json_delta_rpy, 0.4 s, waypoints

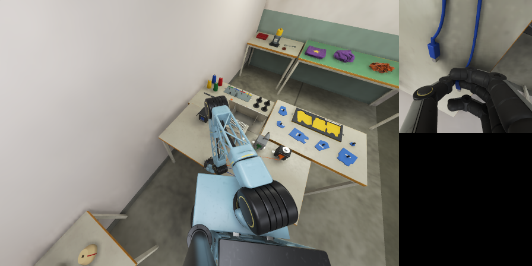R 426 170 17, 40 30 -87, -91 27 -32, 5, tips 0 -32 181, 30 -19 147, 0 -4 166, -30 -22 139. Base. Camera 9 210 1212, 53 5 -85, 9 -100 0

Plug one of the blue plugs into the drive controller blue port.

{"arm": {"position": {"x": 1.0, "y": 0.1, "z": 31.3}, "rotation": {"roll": 0.3, "pitch": 0.7, "yaw": 0.1}, "grip": 0.00, "thumb": {"thumb_x": 0.0, "thumb_y": 17.6, "thumb_z": -4.1}, "index": {"index_x": 0.0, "index_y": -0.2, "index_z": -0.3}, "middle": {"middle_x": 0.0, "middle_y": -14.0, "middle_z": -10.0}, "ring": {"ring_x": 0.0, "ring_y": -0.3, "ring_z": 0.0}}}
